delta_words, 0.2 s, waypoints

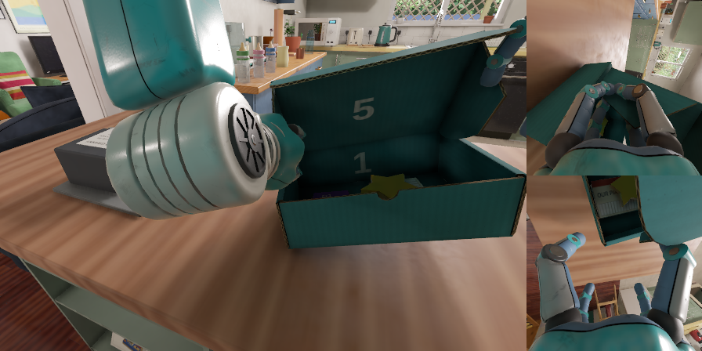R 257 50 197, 11 97 21, 89 -18 41, 100, tips 0 -57 123, 65 0 122, 0 57 123, -56 0 123. L 29 150 310, 32 40 86, -61 -60 51, 3, tips 0 8 123, 6 0 122, 0 -9 123, -6 0 122. Base. Head 20 31. Camera 1105, 0 52 85, 100 0 0

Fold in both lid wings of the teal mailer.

R left 43 up 22 away 24 tipnear 7 cw 3 tipleft 5 open 1t500500500i481500501m500500499r500500499 L left 7 down 7 away 1 tipleft 2 close 3t500474479i467500468m500537465r532500469 B500500500
